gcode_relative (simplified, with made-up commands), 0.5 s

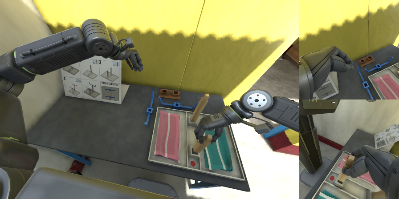R 318 -163 187, -41 -1 -91, -1 100 -1, 19, tips 13 23 105, 18 55 106, 4 55 106, -10 48 102, -23 49 92. L 523 131 326, 1 -43 -90, -100 -2 0, 0, tips 13 -37 105, 18 -45 106, 4 -42 105, -11 -42 102, -23 -44 92. Base. Camera 129 14 609, 63 12 -77, 19 -98 0

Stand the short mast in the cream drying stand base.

T1 G91 G1 X0.3 Y-0.5 Z-2.6 A0.2 B0.3 C-0.5 S4.2
T2 G91 G1 X0.3 Y0.1 Z-0.1
